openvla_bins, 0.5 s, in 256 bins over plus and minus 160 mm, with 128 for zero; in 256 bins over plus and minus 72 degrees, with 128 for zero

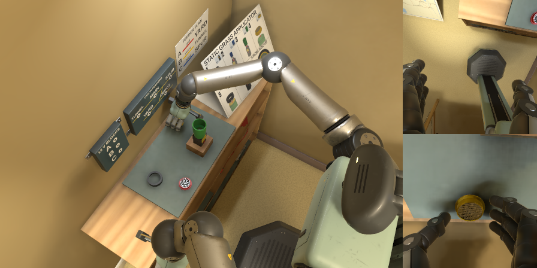R -101 -65 1392, -20 38 90, -41 80 -43, 59, tips 0 -39 145, 23 38 147, 0 38 147, -23 38 147. L -58 318 839, 0 48 88, 44 -79 43, 126, tips 0 76 145, 23 -74 147, 0 -74 147, -23 -74 147. Base. Camera 1234, 0 -48 -88

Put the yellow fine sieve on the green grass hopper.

128 131 134 128 128 128 111 128 129 128 128 127 128 128 125 128 128 125 128 128 128 128 128 128 128 255 128 128 128 128 128 128 128 128 128 128 128 128 128 128 128
